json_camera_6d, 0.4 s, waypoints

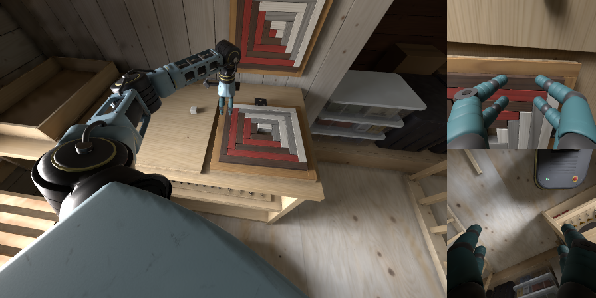R 435 267 231, 0 57 82, -79 -51 35, 112, tips 19 -66 131, 19 66 131, -19 66 131, -19 -66 131. L 14 -180 691, 1 57 82, 8 -82 57, 39, tips 18 28 131, 19 -28 131, -19 -28 131, -19 28 131. Base. Head 38 55. Camera 553, 0 -57 -82
{"right": {"position": [0.435, 0.267, 0.231], "rotation": [-0.614, 0.649, -0.448, -0.789, -0.505, 0.350], "gripper": 0.112, "thumb": [0.019, -0.066, 0.131], "index": [0.019, 0.066, 0.131], "middle": [-0.019, 0.066, 0.131], "ring": [-0.019, -0.066, 0.131]}, "left": {"position": [0.014, -0.180, 0.691], "rotation": [-0.997, -0.064, 0.050, 0.081, -0.820, 0.567], "gripper": 0.039, "thumb": [0.018, 0.028, 0.131], "index": [0.019, -0.028, 0.131], "middle": [-0.019, -0.028, 0.131], "ring": [-0.019, 0.028, 0.131]}, "base": [0.000, 0.000, 0.000], "head": [0.662, 0.961]}

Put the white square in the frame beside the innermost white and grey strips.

{"right": {"position": [0.435, 0.267, 0.231], "rotation": [-0.614, 0.650, -0.448, -0.789, -0.504, 0.351], "gripper": 0.112, "thumb": [0.019, -0.066, 0.131], "index": [0.019, 0.066, 0.131], "middle": [-0.019, 0.066, 0.131], "ring": [-0.019, -0.066, 0.131]}, "left": {"position": [-0.128, -0.222, 0.727], "rotation": [-0.999, -0.039, 0.029, 0.048, -0.820, 0.571], "gripper": 0.039, "thumb": [0.018, 0.028, 0.131], "index": [0.019, -0.028, 0.131], "middle": [-0.019, -0.028, 0.131], "ring": [-0.019, 0.028, 0.131]}, "base": [0.000, 0.000, 0.001], "head": [0.660, 0.960]}
